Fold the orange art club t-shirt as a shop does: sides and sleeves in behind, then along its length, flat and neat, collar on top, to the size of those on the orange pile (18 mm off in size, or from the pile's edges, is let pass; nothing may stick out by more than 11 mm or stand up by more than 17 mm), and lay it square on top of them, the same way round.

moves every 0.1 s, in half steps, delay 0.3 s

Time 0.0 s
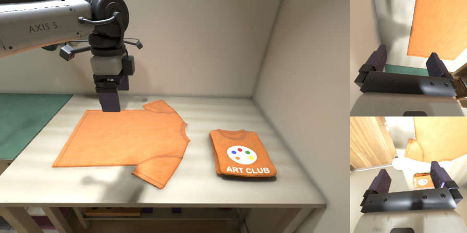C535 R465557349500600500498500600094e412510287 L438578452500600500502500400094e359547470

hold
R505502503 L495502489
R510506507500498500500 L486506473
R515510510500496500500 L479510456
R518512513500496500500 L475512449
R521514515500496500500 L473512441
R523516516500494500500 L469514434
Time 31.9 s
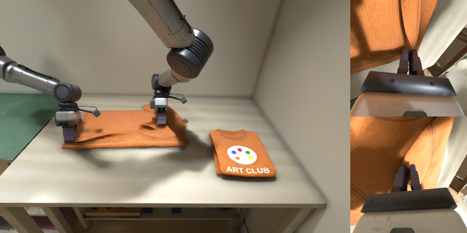C535 R488625414503586450505450414016e511536376 L400625384503587450505450413008e324555420

hold
hold
hold
R501498502 L499500502
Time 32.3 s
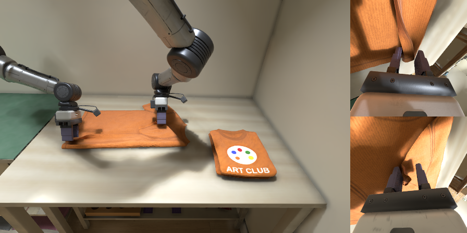C535 R488624414503586450505450414034e511536376 L401625385503587450505450413033e324555420

R500498506 L500498506
R499498513 L499498513
R499498517 L499498517
R498498521 L498498521
R497496526 L499498525
R498496530 L498498530
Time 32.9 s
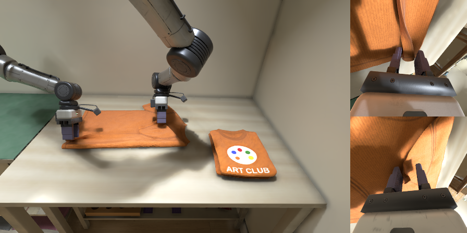C535 R488624416503586450505450414034e510536377 L400624387503587450505450413033e324554421

R500498529 L499496532
R498496530 L498496530
R499496532 L498496530
R496496538504500499500 L498496536502500499500
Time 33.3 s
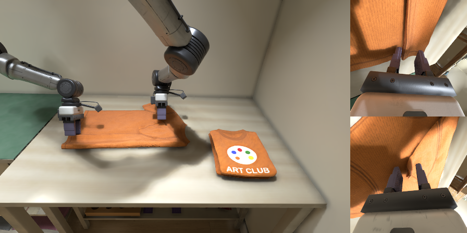C535 R488623422503586450505450414034e509536381 L400624392503587450505450413033e323554424

R496496543506500500500 L498496544506500500500
R496496551513500501500 L496496553513500501500
R498494559519500501500 L496494559517500501500
R498494565523500502500e498490523 L496494566523500502500
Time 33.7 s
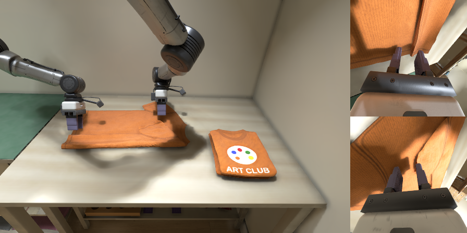C535 R487622431503587452505452413034e505536388 L399623401503588452505452412033e322553429

R495494570525500501500 L495494570525500501500
R496494572527500501500 L494492573527500501500
R495494570530500502500 L494492574530500502500
R496494568530500502500 L496492568528500502500
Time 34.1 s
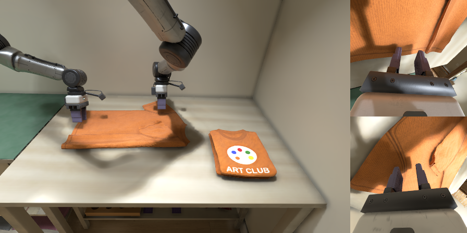C535 R486621443502593464506464407034e504535392 L399622413502594465505465407033e321551433

R497494563528502502500 L497494563525500501500
R495494555523500502500 L496494557523500502500
R496494545521500500500 L497494547521500500500
R499496532515500500500 L499496532515500500500
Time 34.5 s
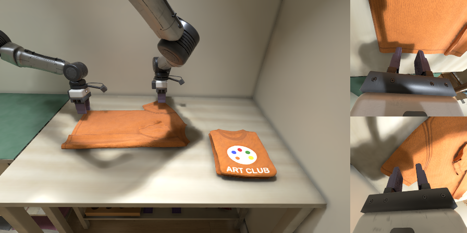C535 R485620458501599485506485401034e503534396 L398620429501599485505485401033e319550439

R499498519509500502500 L497498520509500502500
R499498511504500501500 L499498511504500501500
R501500502502500499500
hold
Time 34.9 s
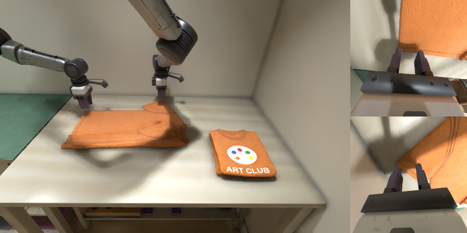C535 R485619467500600498506498400034e502533398 L397619438500600498505498400033e319548441

hold
hold
R499500490
R501500475
R501502454
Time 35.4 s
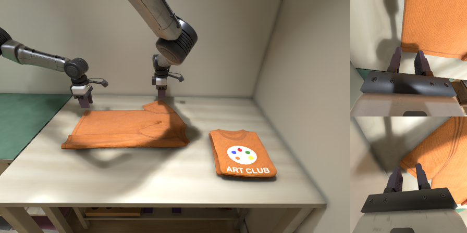C535 R485619468500600500506500400034e501533398 L397619439500600499505499400033e319548442

R501502439
R501502425
R501500416
R502502412
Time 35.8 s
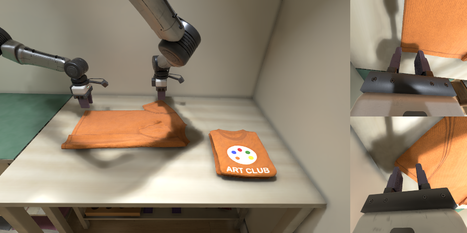C535 R485619461501600500506500400034e506534390 L397619439500600499505499400033e319548442

R502502412
R501502416501500502500
R501502423
R499502438
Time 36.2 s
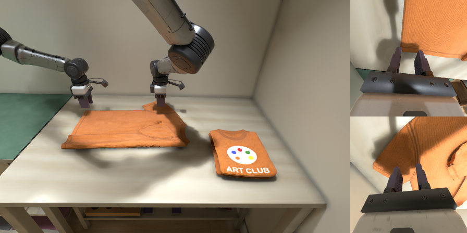C535 R485619442501600500506500400034e514534374 L397619439500600499505499400033e319548442

R499504452
R501510466
R500518477
R499526484
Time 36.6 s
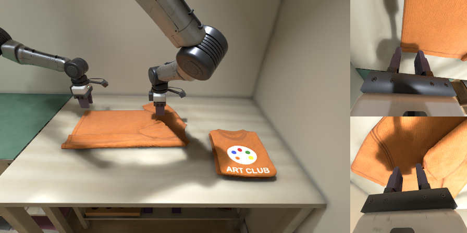C535 R485619427500600500506500400034e518532363 L397619439500600499505499400033e319548442

R498530486
R499528488
R500520494
R501510502
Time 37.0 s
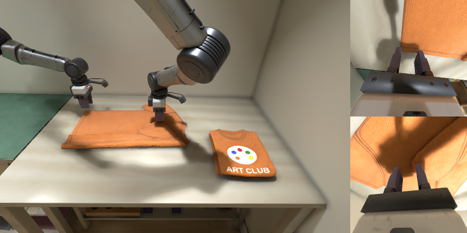C535 R485624421500600500506500400034e516533360 L397619439500600499505499400033e319548442

R500504508
R500502515
R499502519
R499500519
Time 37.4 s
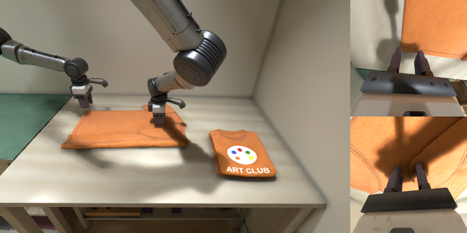C535 R485628420500600500506500400034e515534361 L397619439500600499505499400033e319548442

R499500519
R500502515
R501502510
R501502504
